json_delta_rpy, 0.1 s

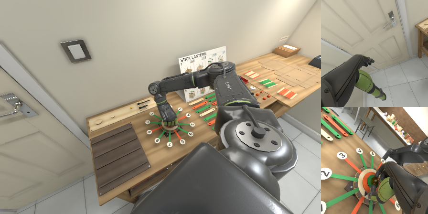R 343 -351 33, -1 0 -100, -100 8 1, 13, tips 17 26 106, 17 65 108, 6 44 74, -10 40 66, -21 39 59. L 325 494 344, 0 0 -100, -100 0 0, 96, tips 15 12 123, 21 -106 124, 4 -106 125, -13 -107 122, -28 -104 102. Base. Head -41 48. Camera 81 -51 607, 50 -44 -74, -66 -75 0

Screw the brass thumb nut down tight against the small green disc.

{"right": {"position": {"x": 0.1, "y": -0.8, "z": -0.6}, "rotation": {"roll": -0.2, "pitch": 0.1, "yaw": -11.9}, "grip": 0.00, "index": {"index_x": 0.0, "index_y": -1.1, "index_z": -0.2}}, "left": {"position": {"x": 0.1, "y": -0.4, "z": 0.2}}}
